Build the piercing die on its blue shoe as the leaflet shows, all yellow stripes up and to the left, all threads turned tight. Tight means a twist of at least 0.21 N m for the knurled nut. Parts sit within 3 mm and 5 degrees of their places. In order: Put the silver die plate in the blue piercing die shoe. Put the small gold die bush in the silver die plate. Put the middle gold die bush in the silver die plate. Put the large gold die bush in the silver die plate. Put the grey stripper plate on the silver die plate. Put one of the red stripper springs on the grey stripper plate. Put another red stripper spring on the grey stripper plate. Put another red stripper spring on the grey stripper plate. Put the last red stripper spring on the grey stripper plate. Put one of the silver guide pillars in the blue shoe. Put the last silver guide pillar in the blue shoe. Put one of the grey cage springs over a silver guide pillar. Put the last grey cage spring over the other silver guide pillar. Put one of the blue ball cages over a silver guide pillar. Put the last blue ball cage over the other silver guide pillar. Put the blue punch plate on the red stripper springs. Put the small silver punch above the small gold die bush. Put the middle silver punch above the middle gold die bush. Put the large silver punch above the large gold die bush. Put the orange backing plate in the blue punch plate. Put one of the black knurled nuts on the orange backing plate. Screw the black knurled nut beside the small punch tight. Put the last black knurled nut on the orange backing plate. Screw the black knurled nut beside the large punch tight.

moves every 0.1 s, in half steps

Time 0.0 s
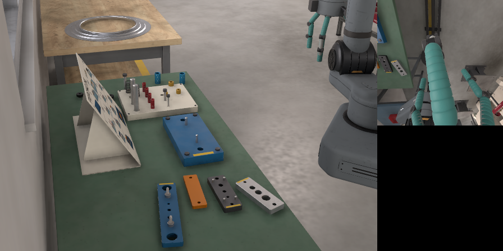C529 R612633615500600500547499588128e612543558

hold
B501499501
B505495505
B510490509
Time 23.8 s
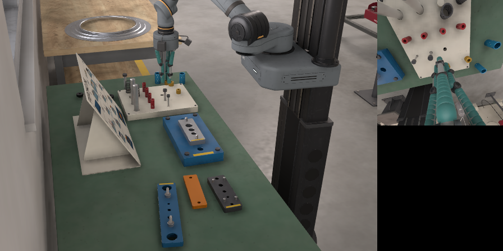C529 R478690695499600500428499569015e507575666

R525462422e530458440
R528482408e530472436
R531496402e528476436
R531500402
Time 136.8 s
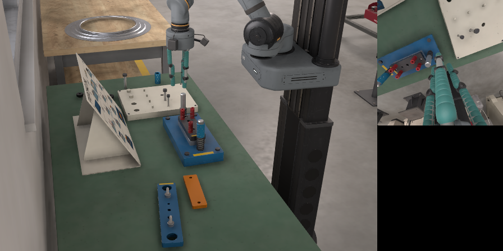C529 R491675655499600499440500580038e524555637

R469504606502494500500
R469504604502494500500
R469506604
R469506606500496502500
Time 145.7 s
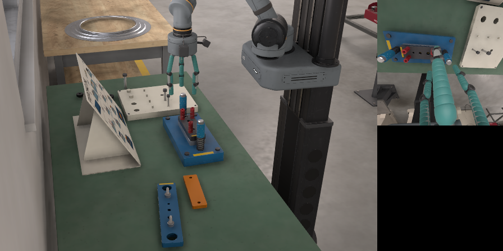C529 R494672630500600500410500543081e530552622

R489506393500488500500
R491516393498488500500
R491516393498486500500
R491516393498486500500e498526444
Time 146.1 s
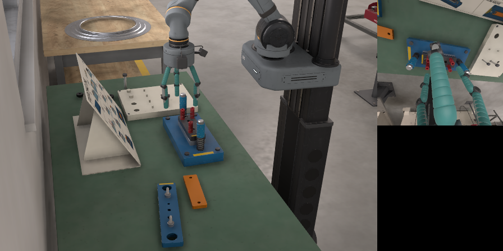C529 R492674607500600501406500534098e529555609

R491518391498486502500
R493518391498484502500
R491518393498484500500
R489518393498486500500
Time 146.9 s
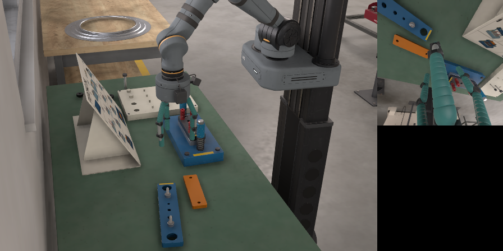C529 R488681560500600501401500512098e525569583

R489518393498486500500
R489518393498486502500
R491518393496486502500
R491522393496486500500
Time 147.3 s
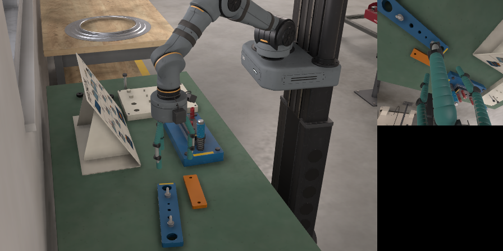C529 R486685537500600501400500501099e522580570

R489530395498488500500
R488548407498488502500
R491566425496490502500
R493568449496492500500
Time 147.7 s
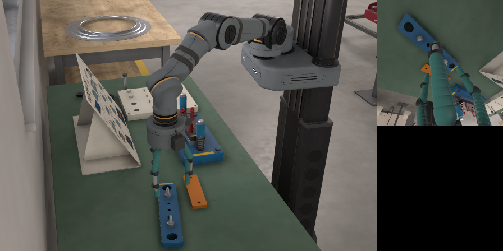C529 R484693518500600502400500493099e518600559

R494556476496494500500
R495536492
R496514498
hold
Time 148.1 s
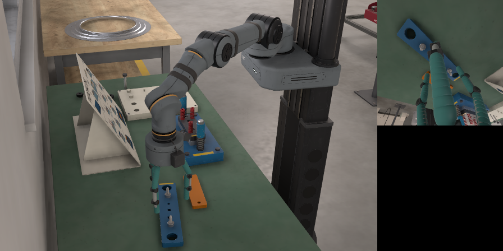C529 R484703514500600501401500490099e517609558

hold
R500502500
hold
hold
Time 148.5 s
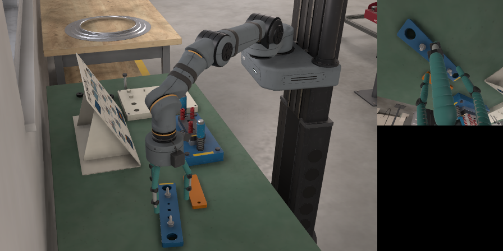C529 R484703514500600500401500490098e517609558

R496510498
R494524498
R494538500
R498544500
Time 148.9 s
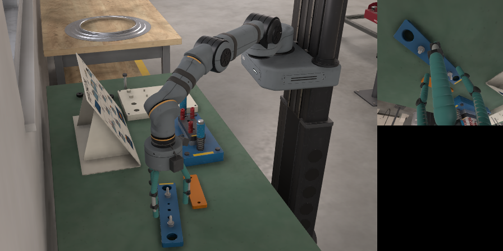C529 R483707513500600500401500490098e516614558

R500538498498500502500
R500530498498500502474
R500518498498500502500
hold
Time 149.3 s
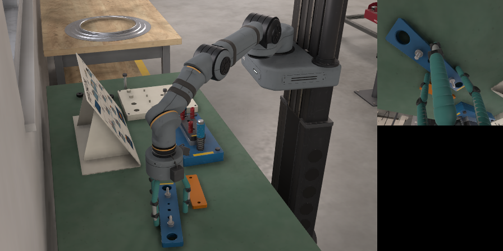C529 R483714513499600499401499490094e516619558

hold
hold
hold
hold
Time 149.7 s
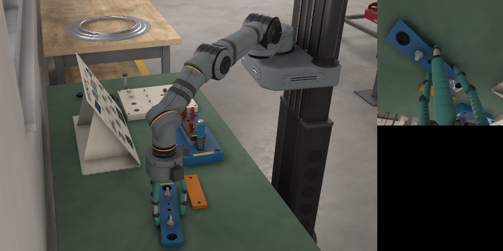C529 R483714513499600499401499490079e516619558

hold
R500490500500500500490
R500472502502504498500e504484498
R502440504502518498500
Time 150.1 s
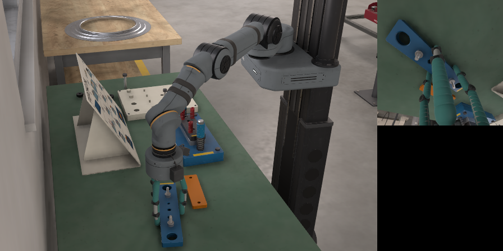C529 R483714513500600500400500491079e516618558

R501406508500536500500
R506384528498550500500
R512390553500558500500e528382528
R519412575500564498500e532404536
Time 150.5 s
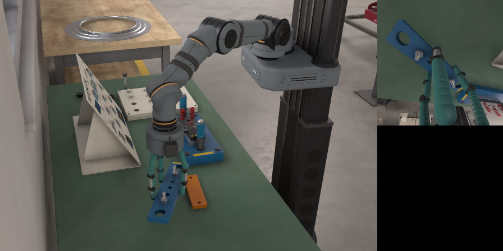C529 R484695519499600499404499527079e521597561

R522434588502568498500e533420544
R522448596502570498500e529426550
R521458600502572498500e527436552
R521462602500576498500
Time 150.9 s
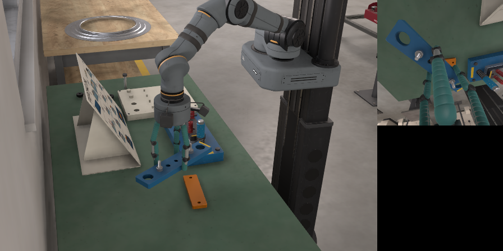C529 R488685539499600499432500573079e529581572

R523464602500578496500
R523462600502580496500
R521464600502580496500
R519464600500580498500
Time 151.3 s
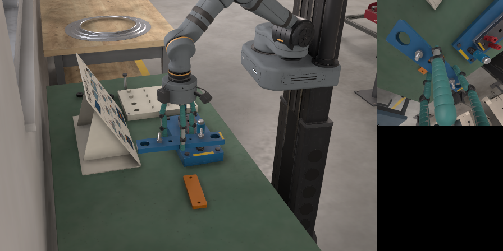C529 R493681559499600500480500598079e535571585

R521464600500580498500
R521464600500578498500
R521464598500576498500
R519464598500574500500
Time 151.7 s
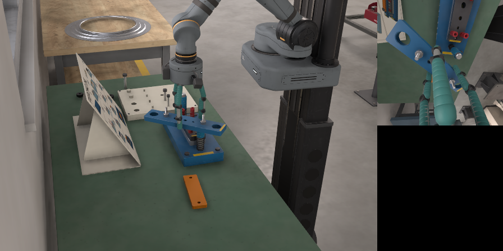C529 R498675583500600500547500588079e540562598

R519466600500570500500
R521468600500566500500
R519470600500562500500
R518488589500554500500
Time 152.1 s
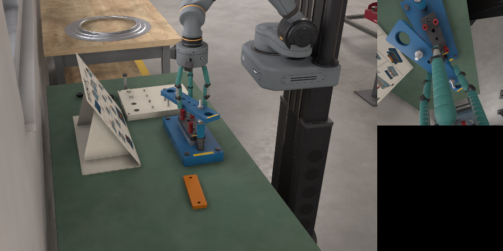C529 R503670605500600500585500553079e546556610

R515508577500546500500
R509518549500532500500
R501518520500518500500
R500510504500508500500
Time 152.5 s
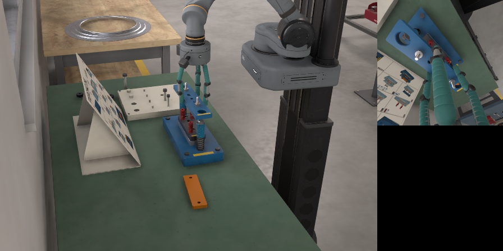C529 R505675616501600500596499529079e543557615

hold
hold
hold
hold
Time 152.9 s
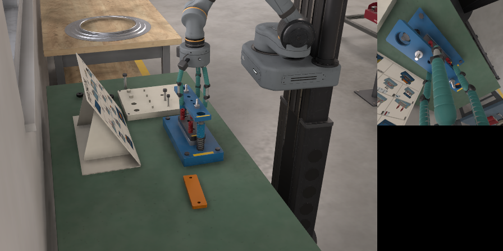C529 R505676616501600500596499528079e543557615

hold
R500492500500500502500
R500496502500500504500
R500500502
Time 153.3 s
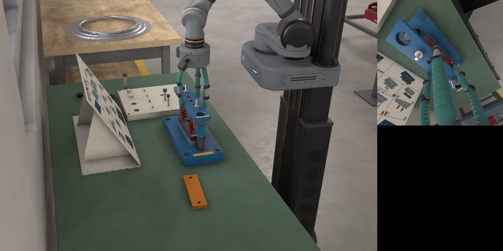C529 R505677616500600500596500528079e542557615

R500500502
R500498500
R500498500
R502500500
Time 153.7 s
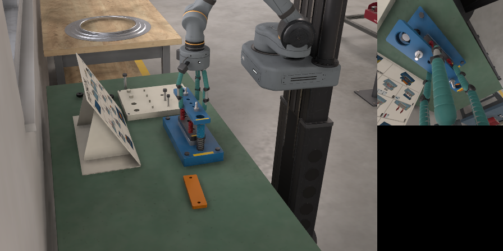C529 R505679616500600500596500528079e541558615

R502500502
R500500502
R500500500
R502500500
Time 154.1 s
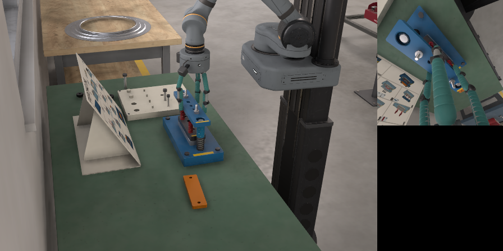C529 R505682616500600500596500528079e539560615

R500500502
R502498500
R500498500
R500500500
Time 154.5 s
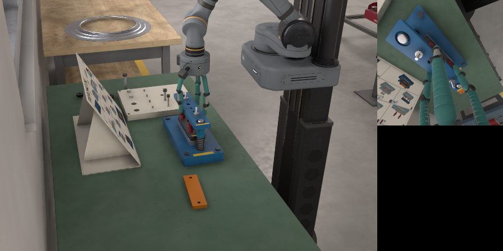C529 R505684616500600500596500528079e538561615

R500500500
R500500500
R502500500
R502498502
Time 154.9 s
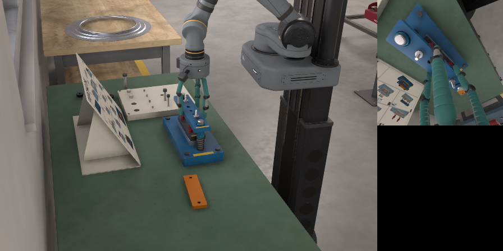C529 R505686616500600500596500528079e537563615

hold
hold
hold
R500500500500500500517
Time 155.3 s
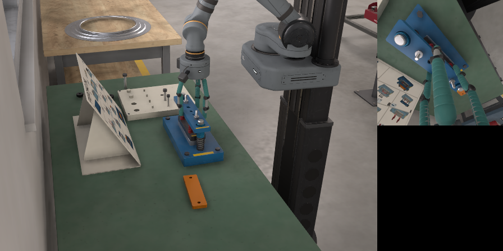C529 R505687616500600500596500528079e536563615

hold
hold
hold
hold
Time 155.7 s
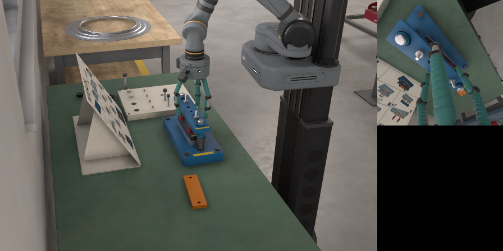C529 R505686617499600501596500528096e536563615

hold
R502496500
R502482500
R498464504500494500500
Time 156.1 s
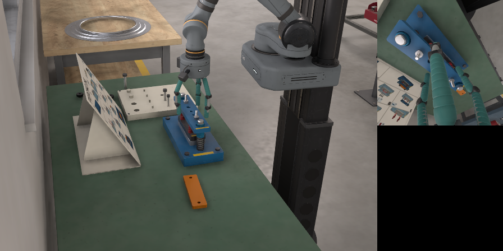C529 R505685616500600500596500528096e537562615

R493446518500476500500
R483444539498458500460
R472460564498440498460e500490532
R462482584500426498460
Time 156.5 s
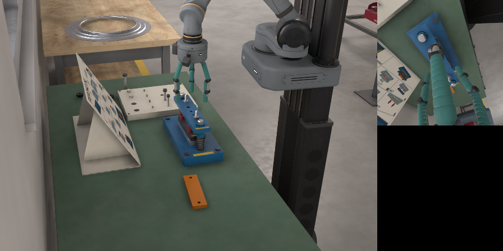C529 R502674625499600500583501555090e541557619

R460496591500418500460
R458504591500414500460
R460506591502410500460
R460506591502408502460
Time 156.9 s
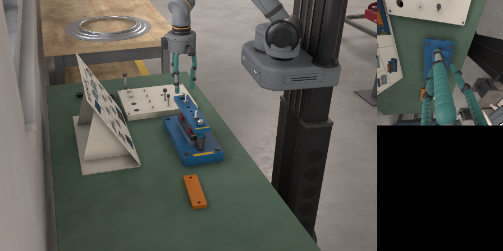C529 R493674645500600500533500594055e532560629

R460504591500410502500e465524550
R462508592500410500500e462530552
R462516590502412500500
R462530582502418502500
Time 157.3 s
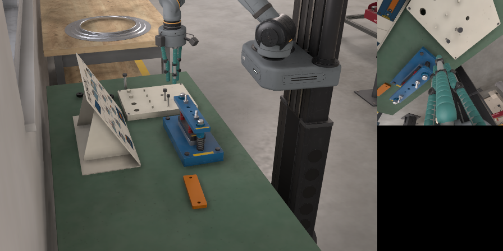C529 R484676665500600499466501594024e523566641

R470552564500428502500
R481560545500442502500
R491550521502464502500
R498532506502482502500
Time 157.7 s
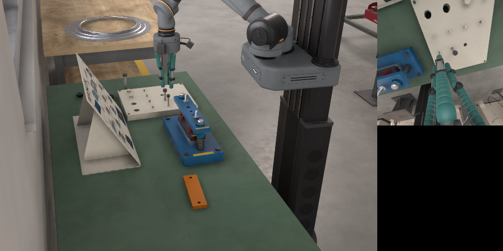C529 R480688675501600499430501572024e515575650

R500514500502492502500
hold
hold
R500508498
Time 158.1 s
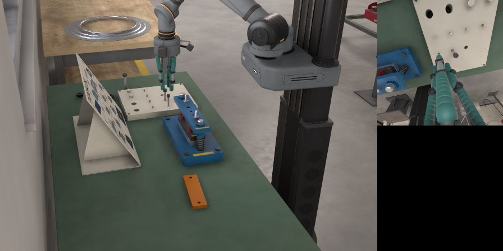C529 R480689676500600500428500569024e514576650

R502518498
R502528500
R500536500
R500532500
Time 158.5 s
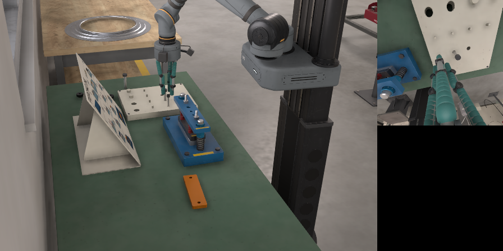C529 R480695675500600500428500569024e513579651

R500522500500500500485
R500512500
R500506500
hold
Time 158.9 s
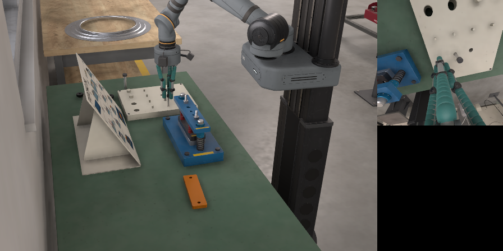C529 R480699675500600500428500569014e512581652

hold
hold
R500500500500500500495
R500500500500500500504
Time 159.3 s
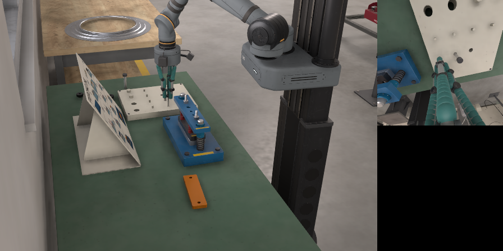C529 R480699675500600500428500569013e512581652

hold
hold
R500490500
R500480500
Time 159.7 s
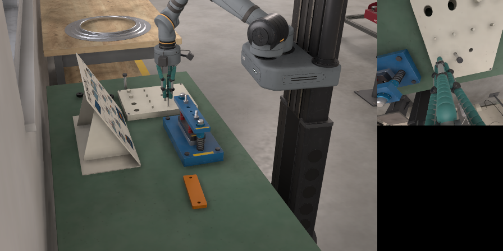C529 R480698675500600500428500569013e512581652

R500474500
R500472500
R500470500e515488491
R500464500e517482489
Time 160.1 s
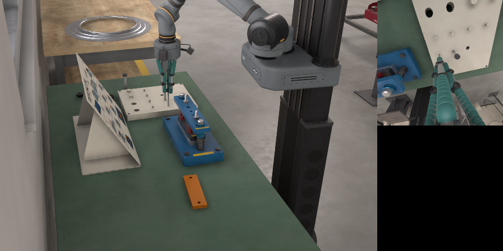C529 R480692675500600500428500569013e514577650

R502446500500498500500
R500428500500494500500
R500412498500490500500
R503404492500488498500
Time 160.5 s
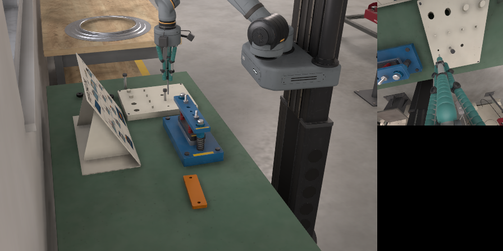C529 R480677675499600500425499566013e519568647

R510406475498488498500
R515418453498488498500
R525440430500486498500
R532460414500484498500
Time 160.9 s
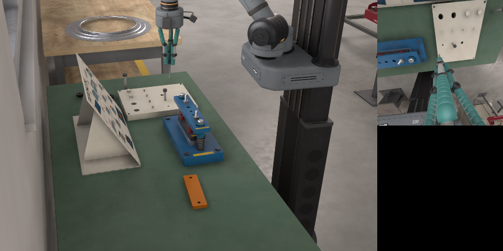C529 R483659666499600500419499559013e528557637

R535478404500484500500
R535490404498486500500
R537496404498486498500
R537498402498484498500e547492457
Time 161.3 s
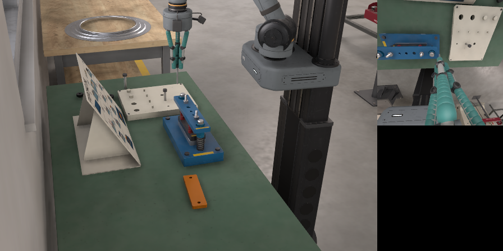C529 R491656645499600500413499549013e539552626

R537498402500486498500
R537498404500486500500
R535500404498486500500
R534504406498488498500
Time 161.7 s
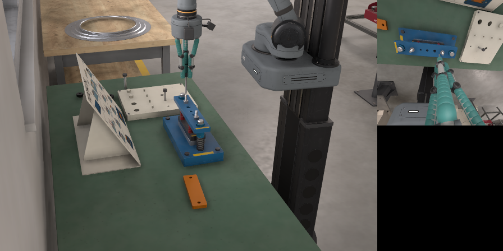C529 R499656624499600500408499539013e548550617

R532520414498490498500
R527538430498490500500
R517542457498492500500
R505534482
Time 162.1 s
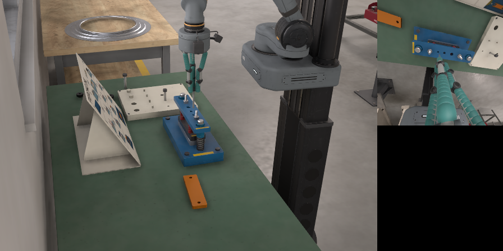C529 R504662608500600500405500532013e550552611

R500520496
hold
hold
hold
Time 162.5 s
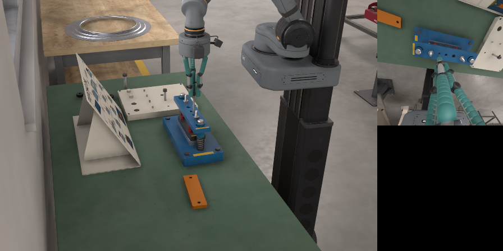C529 R504665608500600500405500532013e549552611

hold
R500504502
R500508502
R500510500
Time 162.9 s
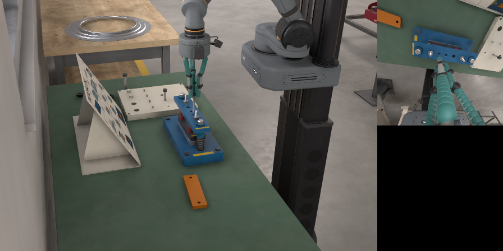C529 R504666608500600500405500532013e548553611

R500512500
R500512500
R500510500
R500510500
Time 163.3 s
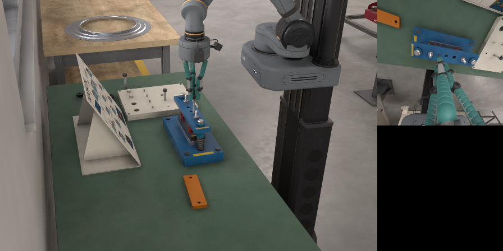C529 R504668608500600500405500532013e547554611

R500510500
R500510500
R500510500
R500510500
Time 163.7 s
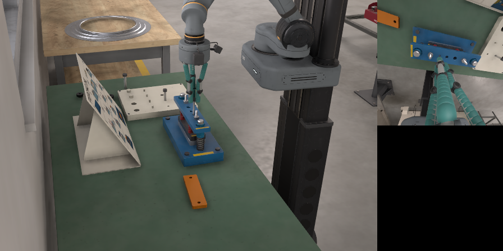C529 R504671608500600500405500532013e545555611

R500510500
R500510500
R500510500
R500510500
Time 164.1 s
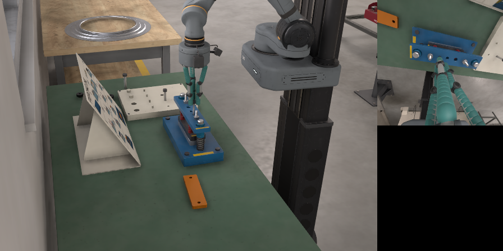C529 R504673608500600500405500532013e544556611

R500510500
R500510500e502512502
R500510502e498510502
R502510500e496506500
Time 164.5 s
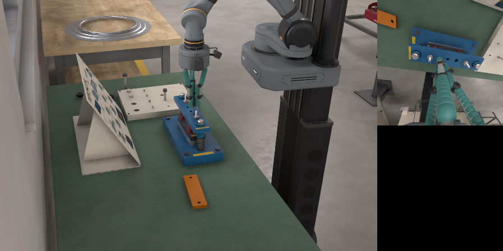C529 R504675608500600500405500532013e543558611

R500510500
R500510500
R500510500
R500512500
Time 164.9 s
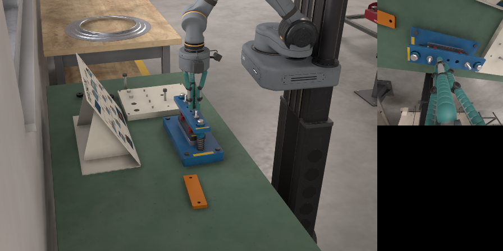C529 R504677608500600500405500532012e542559611

R500512500
R500510500
R500510500
R500510500
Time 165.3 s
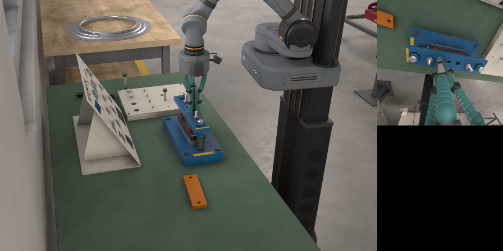C529 R504680608500600500405500532012e541560611

R500510500
R500510500
R500510500
hold
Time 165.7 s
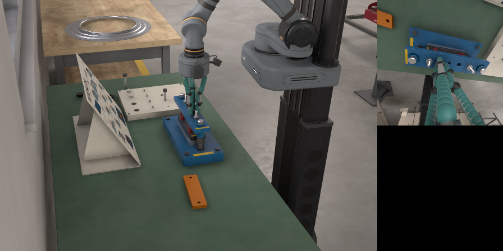C529 R504682608500600499405500532012e539561611

hold
hold
R500500500500500500510
R500500500500500500507
